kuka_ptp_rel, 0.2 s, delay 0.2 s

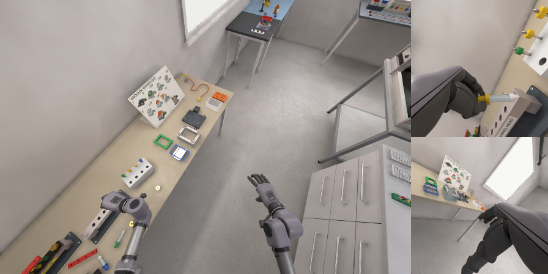R joints -38 9 127 22 -33 -18, 325 -255 208, 33 9 -94, 91 25 34, 96, tips 15 -12 123, 26 105 124, 5 106 125, -16 106 122, -40 102 103. L joints -21 11 85 -69 -74 79, 260 507 162, -24 67 -70, -57 -68 -46, 8, tips 15 -35 124, 22 -61 126, 5 -57 124, -12 -43 56, -28 -41 51. Torso joints 723. Base. Head 0 62. Camera 224 0 968, 47 0 -88, 0 -100 0

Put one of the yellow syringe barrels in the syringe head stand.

R: PTP_REL {A1 0.02, A2 0.06, A3 -0.01, A4 -0.01, A5 0.01, A6 0.06}
L: PTP_REL {A1 -2.18, A2 2.26, A3 -2.48, A4 -4.07, A5 0.19, A6 -0.56}
L: GRIP(0.0)
